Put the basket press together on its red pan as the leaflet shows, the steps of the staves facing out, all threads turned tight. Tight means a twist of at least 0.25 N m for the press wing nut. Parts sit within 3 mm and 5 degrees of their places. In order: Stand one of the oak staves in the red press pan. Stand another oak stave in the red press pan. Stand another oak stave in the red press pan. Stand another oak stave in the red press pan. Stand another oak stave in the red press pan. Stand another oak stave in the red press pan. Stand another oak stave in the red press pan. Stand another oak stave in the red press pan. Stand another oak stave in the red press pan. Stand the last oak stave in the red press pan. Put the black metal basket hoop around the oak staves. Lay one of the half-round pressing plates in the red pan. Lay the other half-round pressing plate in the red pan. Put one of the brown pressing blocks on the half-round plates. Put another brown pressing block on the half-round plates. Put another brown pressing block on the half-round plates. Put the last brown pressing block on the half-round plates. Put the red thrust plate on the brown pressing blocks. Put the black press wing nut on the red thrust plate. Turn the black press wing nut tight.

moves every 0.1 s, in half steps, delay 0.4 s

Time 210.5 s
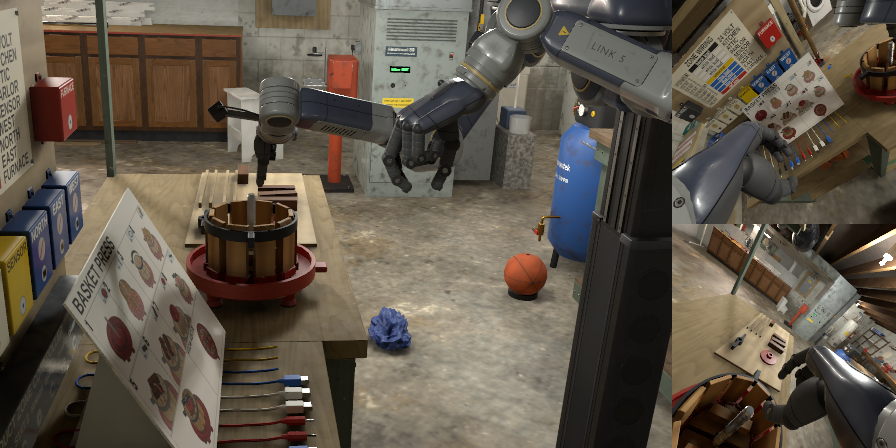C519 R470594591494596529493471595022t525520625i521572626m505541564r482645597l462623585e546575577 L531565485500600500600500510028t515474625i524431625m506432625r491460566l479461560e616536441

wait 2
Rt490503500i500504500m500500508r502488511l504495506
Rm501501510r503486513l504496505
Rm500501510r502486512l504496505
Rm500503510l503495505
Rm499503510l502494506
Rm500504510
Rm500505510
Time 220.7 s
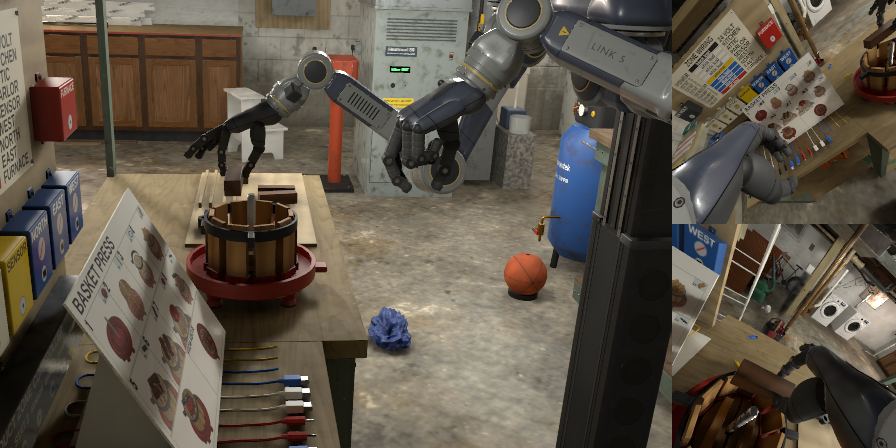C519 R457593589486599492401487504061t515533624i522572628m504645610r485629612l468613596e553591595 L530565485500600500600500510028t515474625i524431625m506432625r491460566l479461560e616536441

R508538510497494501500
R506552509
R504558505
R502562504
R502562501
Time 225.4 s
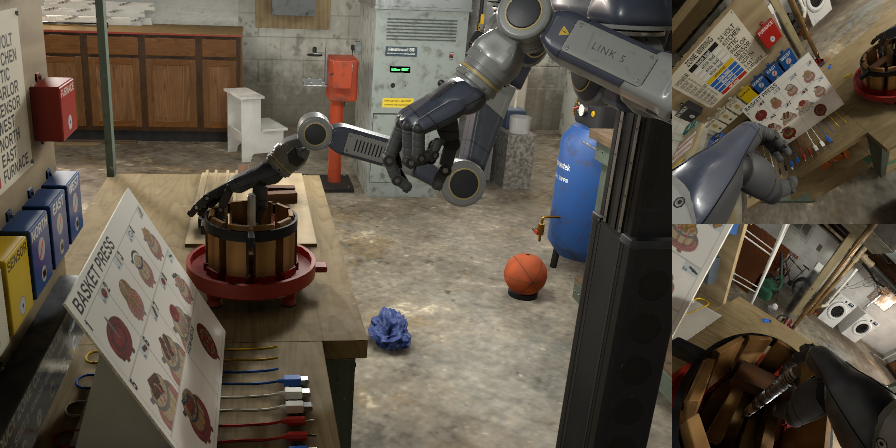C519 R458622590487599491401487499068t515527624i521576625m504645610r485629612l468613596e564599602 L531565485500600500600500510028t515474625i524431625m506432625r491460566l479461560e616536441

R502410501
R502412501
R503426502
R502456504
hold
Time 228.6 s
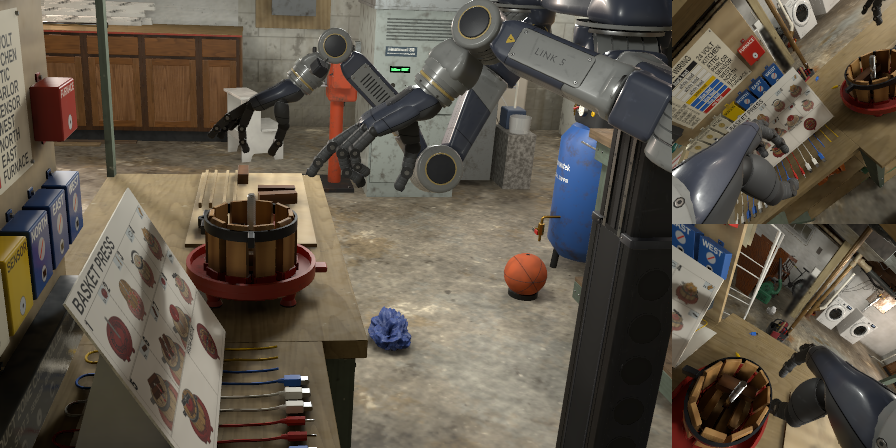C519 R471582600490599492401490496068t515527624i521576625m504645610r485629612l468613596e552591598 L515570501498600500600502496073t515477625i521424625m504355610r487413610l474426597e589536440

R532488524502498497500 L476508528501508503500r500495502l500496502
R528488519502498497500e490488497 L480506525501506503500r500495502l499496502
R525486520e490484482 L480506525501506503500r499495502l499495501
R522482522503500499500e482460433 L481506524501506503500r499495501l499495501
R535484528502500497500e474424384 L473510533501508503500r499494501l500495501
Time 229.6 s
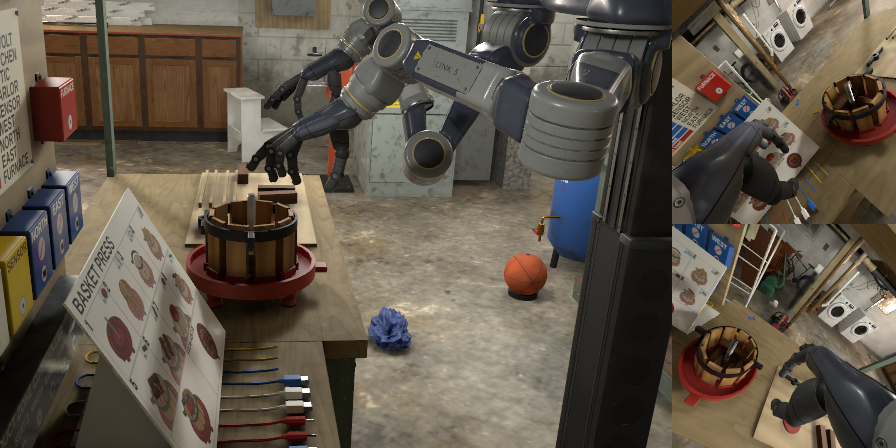C519 R496571620495600496400495493068t515527624i521576625m504645610r485629612l468613596e544575580 L492578525494600502597507477073t515477625i521424625m504355610r486394616l473411603e560539452

R545484534e473424507 L434522577504516505500r500494499l499496500
R524490519e486466508 L434522574504516505500r500494499l499496499
Re496492502 L438522568501516505500r499494499l499495499
L450516556502514504500r499494498l499495499
L464510539502510504500r499494498
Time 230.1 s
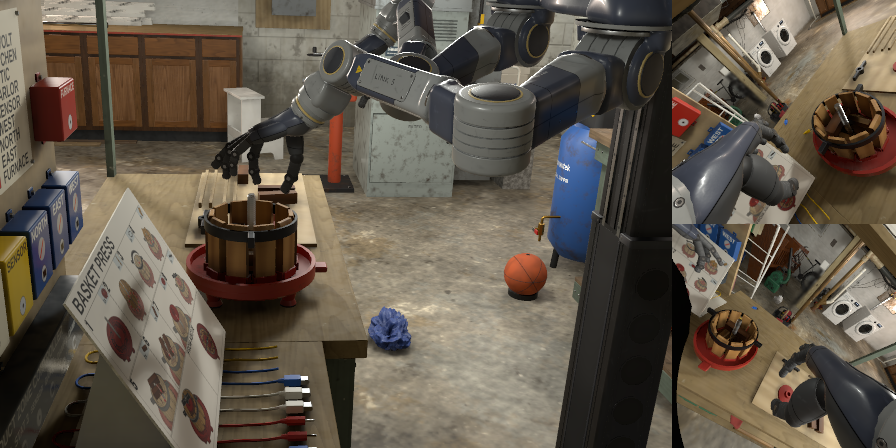C519 R513565632500600499401500489068t515527624i521576625m504645610r485629612l468613596e532542572 L473585544492600505592510462073t515477625i521424625m504355610r486385616l472404603e543542467

L484504518r500494498l500496499
Lr500496498l499495498
Ll499495498
L503498499l499495497
Ll499495497
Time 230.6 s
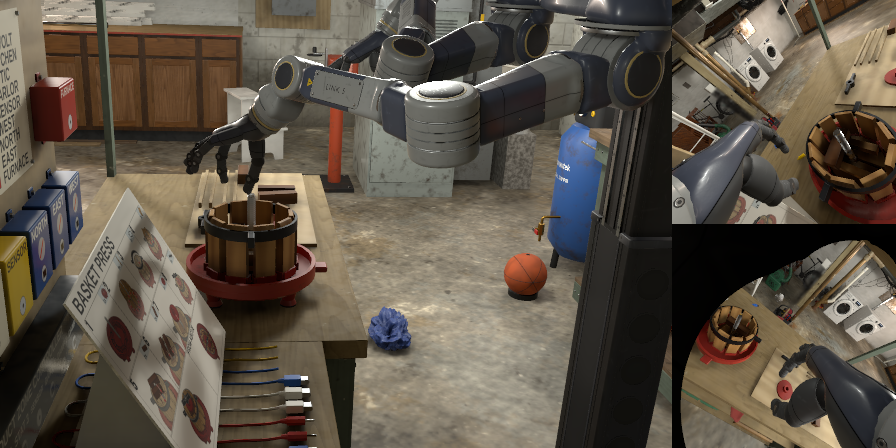C519 R515564634501600499401500489068t515527624i521576625m504645610r485629612l468613596e531541572 L459590559490599507586512451073t515477625i521424625m504355610r485374613l470397601e535545480

R502500501
L500498500
R503500499
R503500499
hold
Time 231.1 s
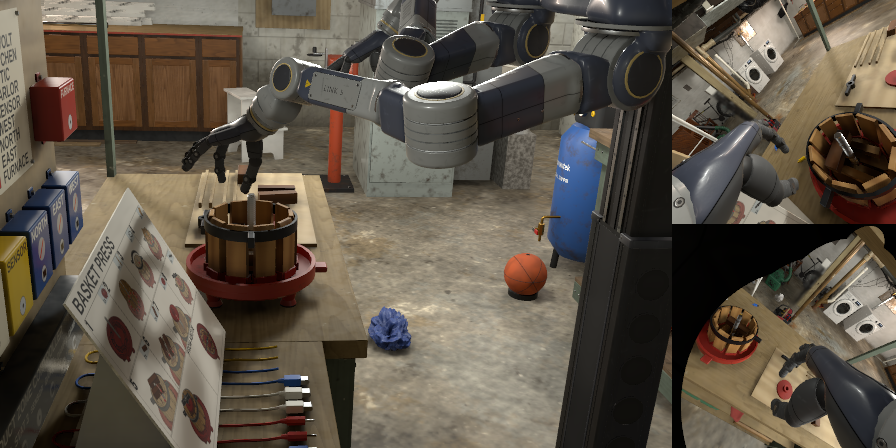C519 R515564634501600499401500489068t515527624i521576625m504645610r485629612l468613596e531541572 L459590559489599508586513451073t515477625i521424625m504355610r485371611l468388597e535545480

hold
hold
B502498495
B506494485
B510489473
B515483461
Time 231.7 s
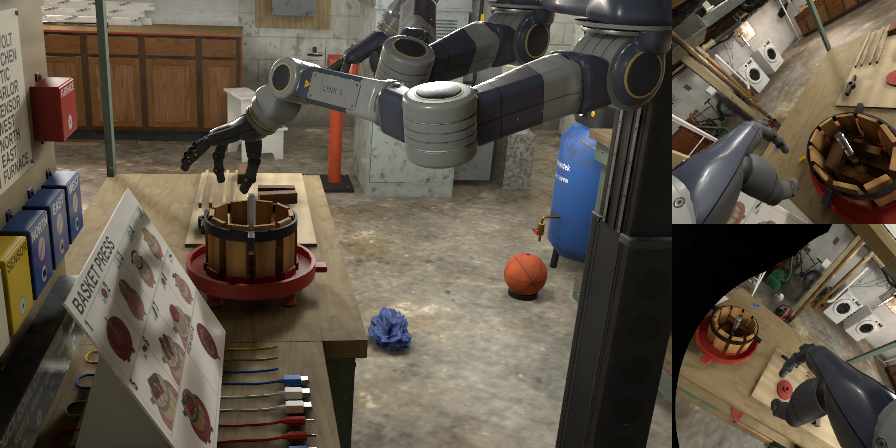C519 R515565634501600499401500489068t515527624i521576625m504645610r485629612l468613596e532541572 L459590559489599508586513451073t515477625i521424625m504355610r485371611l468387597e535545480

B519478451
B522474442
B524471434
B526469428
B527467425
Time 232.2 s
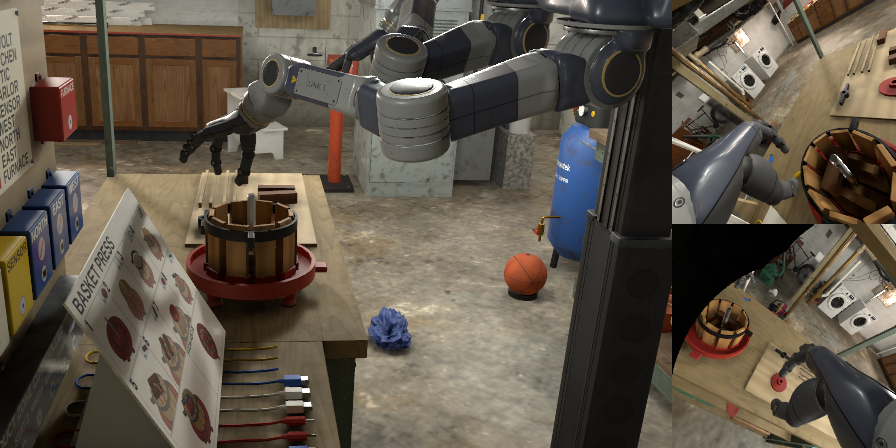C519 R516564647500600500400500499068t515527624i521576625m504645610r485629612l468613596e526541589 L453590579490599509581513443073t515477625i521424625m504355610r485371611l468387597e519545497

B527467424
B526467425
B526468428
B525470433
B522474440
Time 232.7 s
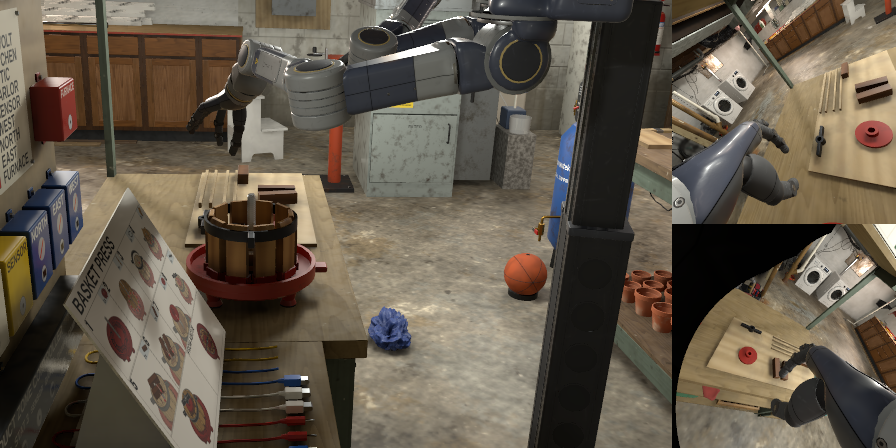C519 R526565687500600499403500525068t515527624i521576625m504645610r485629612l468613596e520541628 L447590637493599511564513424073t515477625i521424625m504355610r485371611l468387597e488545542

B518478448
B515483458
B511487470
B507492483
hold
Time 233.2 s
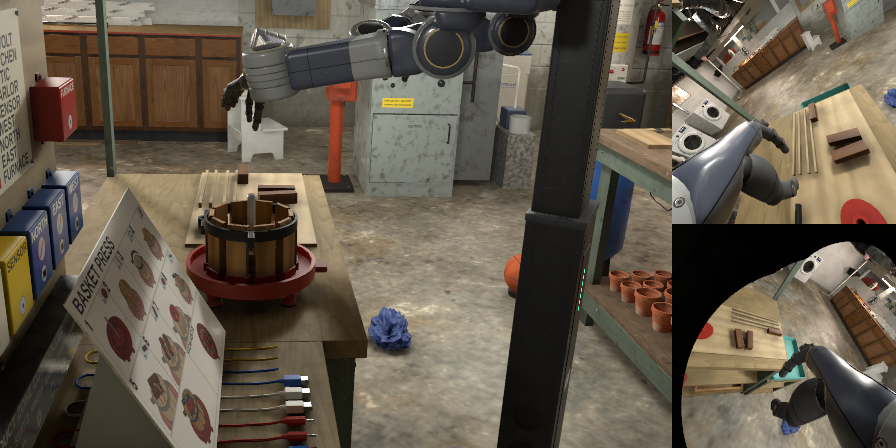C519 R545565722500600499413501549068t515527624i521576625m504645610r485629612l468613596e524541664 L456590694496599512542513410073t515477625i521424625m504355610r485371611l468387597e472545588

hold
hold
hold
hold
hold
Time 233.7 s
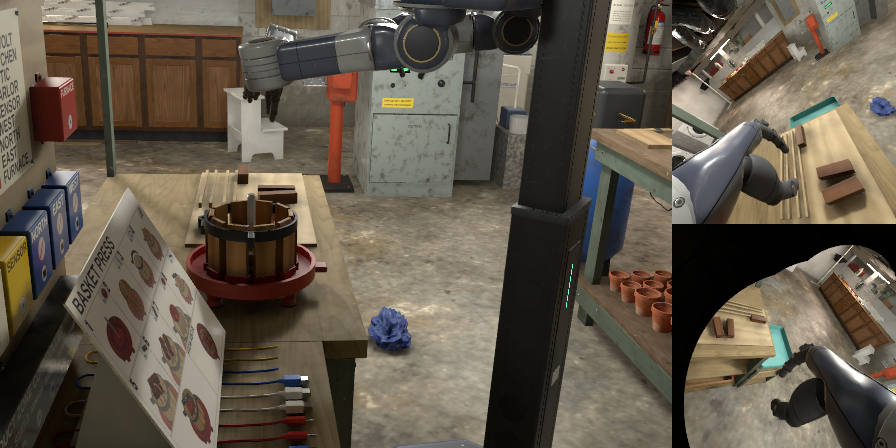C519 R553565732500600499417500555068t515527624i521576625m504645610r485629612l468613596e526541673 L462590710497599512535513407073t515477625i521424625m504355610r485371611l468387597e470545600

hold
hold
hold
hold
L503526499
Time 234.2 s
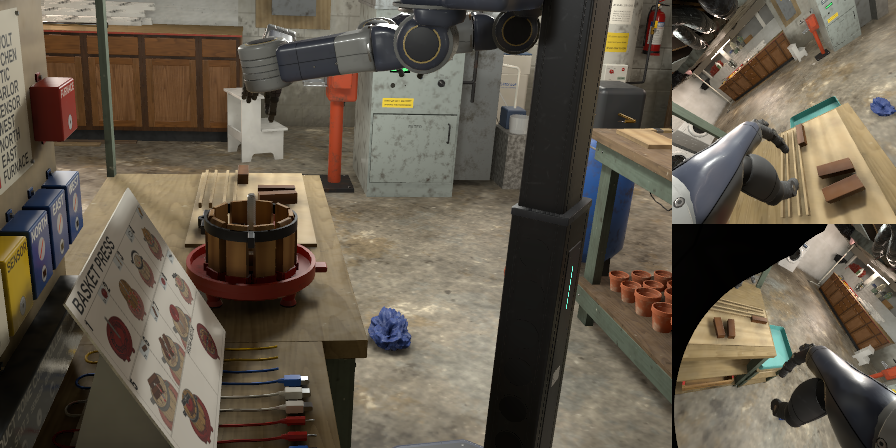C519 R552565731500600499417501555068t515527624i521576625m504645610r485629612l468613596e526541673 L461590710497599513535513407073t515477625i521424625m504355610r485371611l468387597e470545600

L503558499
L503580499
L502590501e514542504
L503596499e515540509
L503594499e520544510
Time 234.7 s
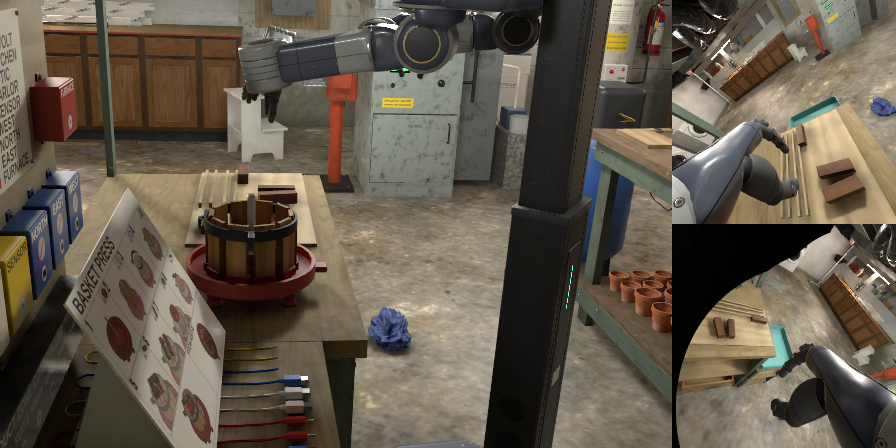C519 R552565731500600499417500555068t515527624i521576625m504645610r485629612l468613596e526541673 L461594710497599513535513407073t515477625i521424625m504355610r485371611l468387597e471548600

L503594499500502500500e523546512
L503592499e522540513
L503578499e519532514
L503556499
L501528498
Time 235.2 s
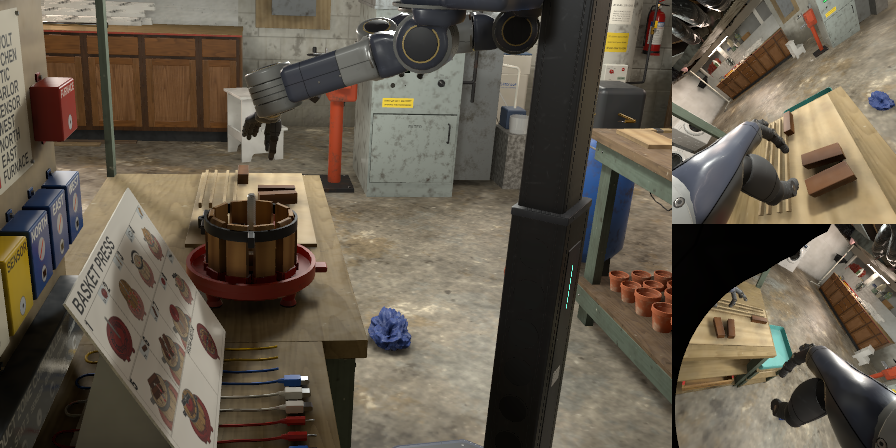C519 R552565731500600499417500555068t515527624i521576625m504645610r485629612l468613596e526541673 L461619710497599513535513407073t515477625i521424625m504355610r485371611l468387597e476560602

L502508497
hold
hold
hold
hold
